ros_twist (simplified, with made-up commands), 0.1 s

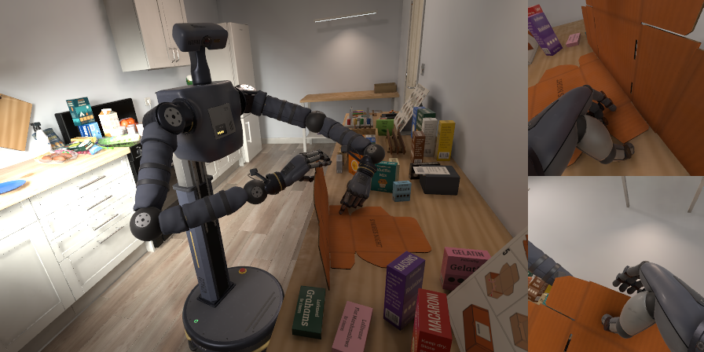R 509 -32 1058, 50 76 -41, 38 24 90, 50, tips 15 18 124, 21 84 126, 4 83 125, -12 86 122, -28 88 110. L 550 84 875, -43 -13 -89, -21 98 -4, 40, tips 18 -10 124, 15 -87 125, 6 -43 74, -10 -40 66, -21 -39 60. Base. Camera 842 -834 1401, -52 77 -38, 85 52 -10

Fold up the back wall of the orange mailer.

right_twist: {linear: {x: -0.087, y: -0.037, z: -0.010}, angular: {x: -0.13, y: 0.29, z: 0.00}}
right_gripper: {position: 0.039}
right_thumb: {thumb_x: -0.001, thumb_y: -0.029, thumb_z: 0.002}
right_index: {index_x: 0.003, index_y: 0.046, index_z: 0.000}
right_middle: {middle_x: 0.000, middle_y: -0.028, middle_z: -0.003}
right_ring: {ring_x: 0.000, ring_y: -0.012, ring_z: 0.000}
right_little: {little_x: -0.001, little_y: 0.010, little_z: -0.001}
left_twist: {linear: {x: 0.000, y: 0.000, z: 0.000}, angular: {x: 0.00, y: 0.00, z: 0.00}}
left_gripper: {position: 0.025}
left_thumb: {thumb_x: 0.000, thumb_y: 0.000, thumb_z: 0.000}
left_index: {index_x: 0.006, index_y: 0.009, index_z: 0.005}
left_middle: {middle_x: 0.000, middle_y: 0.000, middle_z: 0.000}
left_ring: {ring_x: 0.000, ring_y: 0.000, ring_z: 0.000}
left_little: {little_x: 0.000, little_y: 0.000, little_z: 0.000}
cmd_vel: {linear: {x: 0.000, y: 0.000}, angular: {z: 0.00}}
